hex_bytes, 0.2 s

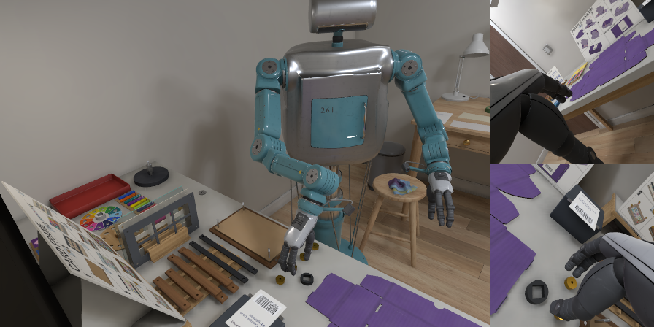R 93 617 619, 0 100 0, -74 0 -67, 48, tips 15 15 125, 24 78 126, 6 78 126. L 506 599 738, -12 88 -46, 23 48 85, 96, tips 15 12 123, 21 -106 124, 4 -106 125. Base. Camera 1496, -3 46 89, 100 8 0

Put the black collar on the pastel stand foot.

84F7D184C8008008007F3800800800800800800800800800800800800800800800000800800800800800800800800800800800800
